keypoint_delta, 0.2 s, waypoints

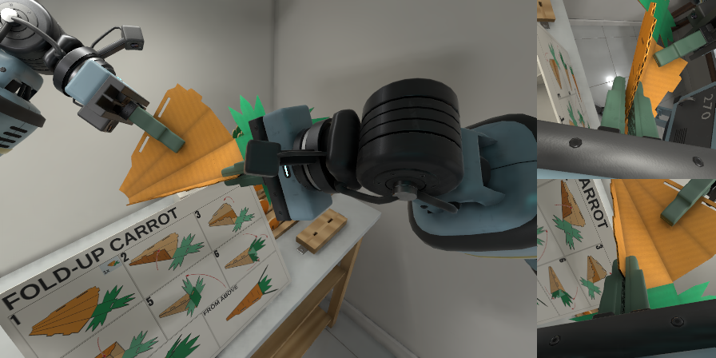R -45 197 277, -73 49 48, -27 -85 45, 1. L -133 176 328, 77 61 -18, 19 -49 -85, 5. Base. Camera 1351, 0 59 81, 100 0 0

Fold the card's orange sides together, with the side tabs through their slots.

R498495500505504500507512497 L492483489500506512497505522 B500500500
